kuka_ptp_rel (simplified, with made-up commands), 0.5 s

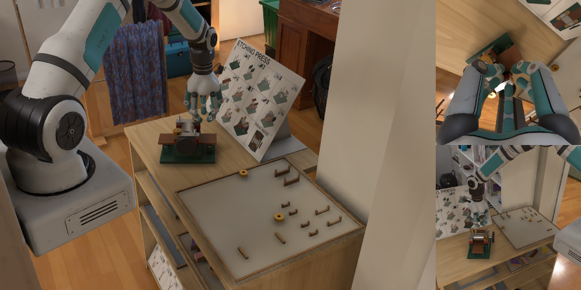R joints -25 49 85 0 47 151, 616 262 151, 0 0 -100, -59 -81 0, 34, tips 0 -25 146, 23 -8 146, 15 20 146, -14 20 146, -24 -8 147. Torso joints 742. Base. Camera -127 -704 842, 53 64 -55, 77 -64 -1

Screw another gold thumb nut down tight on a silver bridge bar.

PTP_REL {A1 8.61, A2 -4.69, A3 11.12, A4 0.00, A5 -6.70, A6 -55.54}
GRIP(34.1)
SET_index({index_x 0.6, index_y 0.9, index_z 0.8})
